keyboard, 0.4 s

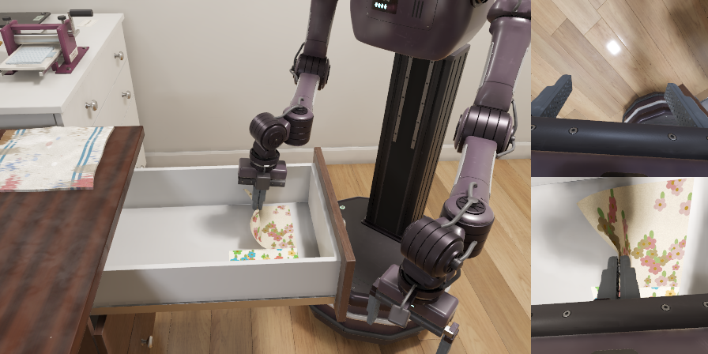R -15 705 870, -12 99 0, 99 12 6, 2. L 237 655 458, 0 100 0, -75 0 66, 110. Camera 1331, 0 58 81, 100 -1 0

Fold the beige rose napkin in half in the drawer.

R> d38 f7 w3 j5 z3
